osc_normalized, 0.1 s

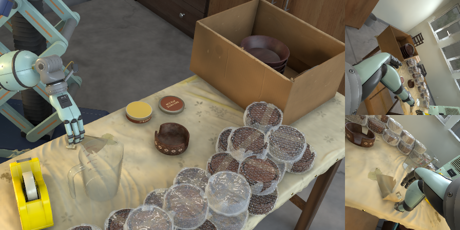R 335 -600 50, 0 -1 -100, 64 -77 1, 55, tips 15 12 124, 21 82 125, 4 82 125, -12 82 122. L 441 46 364, 5 -99 -12, -92 -10 39, 96, tips 15 12 123, 21 -106 124, 4 -106 125, -13 -107 122. Camera 630 -1626 1061, 0 75 -66, 99 7 9

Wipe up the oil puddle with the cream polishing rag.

[0.023, -0.005, -0.001, 0.008, -0.001, 0.108, -0.16, 0.000, 0.000, 0.000, 0.000, 0.000, 0.000, 0.000, 0.000, 0.000, 0.000, 0.000, 0.000, 0.000, 0.000, 0.000, 0.000, 0.000, 0.000, -1.00, 0.000, 0.000, 0.000, 0.000, 0.000, 0.000, 0.000, 0.000, 0.000, 0.000, 0.000, 0.000]
